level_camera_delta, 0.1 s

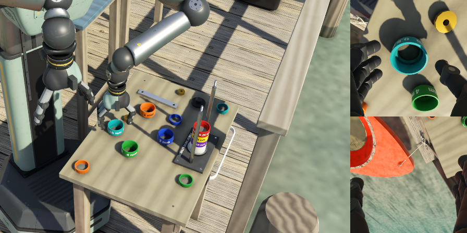R -186 902 928, 0 100 0, 72 0 69, 126, tips 0 -75 145, 23 74 147, 0 74 147, -23 74 147. L -70 1283 1269, 0 100 0, 99 0 14, 77, tips 0 48 145, 23 -46 146, 0 -47 147, -23 -46 147. Base. Camera 1334, 8 70 71, 99 -11 0

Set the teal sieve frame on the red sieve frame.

R500500500500500500500 L501514500500500500482t500490500i500511500m500510500r500510500 B500500500
